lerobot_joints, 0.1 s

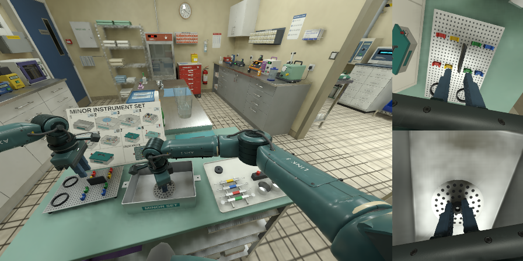R joints 77 5 -94 78 -103 83 -31, 455 41 24, 1 -1 -100, 96 26 1, 16. L joints 97 50 -107 80 -84 79 -58, 533 328 106, 1 0 -100, -100 -5 -1, 24. Torso joints 431. Base. Camera 116 -19 518, 81 -18 -56, -22 -98 0
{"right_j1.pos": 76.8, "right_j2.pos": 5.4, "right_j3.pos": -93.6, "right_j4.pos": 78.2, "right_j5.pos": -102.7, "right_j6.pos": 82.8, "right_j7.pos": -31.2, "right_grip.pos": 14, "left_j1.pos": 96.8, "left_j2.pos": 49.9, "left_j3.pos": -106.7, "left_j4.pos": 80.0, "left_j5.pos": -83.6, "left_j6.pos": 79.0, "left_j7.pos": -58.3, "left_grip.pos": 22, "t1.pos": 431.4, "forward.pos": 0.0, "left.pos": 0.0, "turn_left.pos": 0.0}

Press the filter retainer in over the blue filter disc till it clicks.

{"right_j1.pos": 76.4, "right_j2.pos": 5.3, "right_j3.pos": -93.9, "right_j4.pos": 77.8, "right_j5.pos": -103.0, "right_j6.pos": 82.4, "right_j7.pos": -31.4, "right_grip.pos": 0, "left_j1.pos": 96.8, "left_j2.pos": 49.9, "left_j3.pos": -106.7, "left_j4.pos": 79.9, "left_j5.pos": -83.6, "left_j6.pos": 79.0, "left_j7.pos": -58.4, "left_grip.pos": 22, "t1.pos": 431.4, "forward.pos": 0.0, "left.pos": 0.0, "turn_left.pos": 0.0}
